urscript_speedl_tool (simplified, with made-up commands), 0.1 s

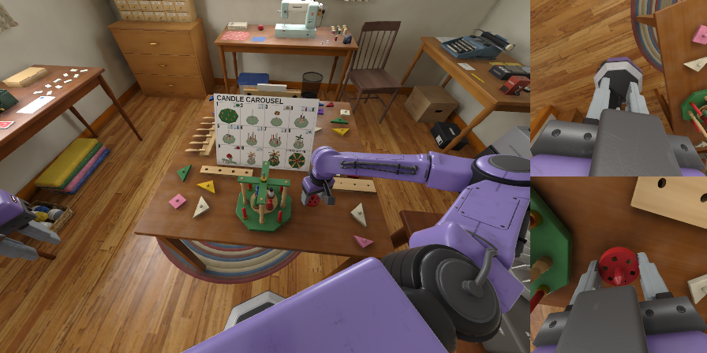R 177 618 374, 0 100 1, 94 0 33, 54. L -440 376 122, 0 100 0, 61 0 80, 27. Base. Camera 1426, 0 79 61, 100 0 0

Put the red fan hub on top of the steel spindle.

right: speedl(in_tool([-0.007, -0.004, -0.224, 0.02, 0.04, 0.02]), a=5)
right: rq_move(132)
left: speedl(in_tool([0.000, 0.000, 0.000, 0.00, 0.00, 0.00]), a=5)
left: rq_move(182)
set_base([0.000, 0.000, 0.00])
